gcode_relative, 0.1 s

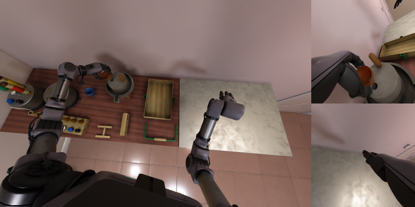R 504 -319 1088, 0 0 -100, 87 -49 0, 29, tips 55 104 74, 30 143 97, 5 154 102, -20 143 101, -44 120 89. L 531 470 1071, 21 -18 -96, -74 62 -27, 56, tips 15 -11 124, 24 -81 125, 5 -82 125, -13 -75 122, -34 -75 109. Base. Camera 210 13 1722, 30 8 -95, 26 -97 0

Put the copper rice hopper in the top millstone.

T2 G91 G1 X0.4 Y0.7 Z-1.9 A0.0 B0.0 C0.0 S40.8
